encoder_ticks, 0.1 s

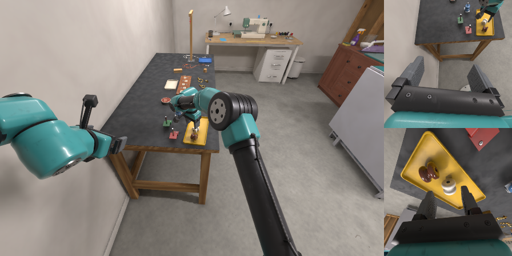R joints -18 62 67 -31 58 83, 787 -62 89, 9 -9 -99, 73 68 0, 53. L joints -10 -11 131 113 -20 35, 416 225 363, 79 -3 -61, -25 -93 -27, 94. Camera 53 -6 708, 74 -5 -67, -7 -100 0
1844,2756,2813,1694,2702,2989,53,1931,1919,3543,3330,1816,2444,94

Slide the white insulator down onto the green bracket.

1851,2772,2832,1640,2669,3035,50,1931,1919,3543,3330,1816,2444,94
